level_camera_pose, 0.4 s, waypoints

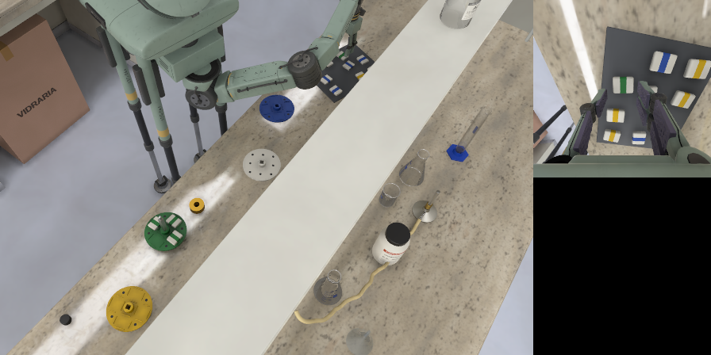R 325 1259 1362, 0 100 0, 70 0 -72, 48. Base. Camera 2219, 2 86 52, 100 -2 0
R581815590500600500570500428048 B500500500

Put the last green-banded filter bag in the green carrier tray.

R581822590500600500570500428048 B500501500
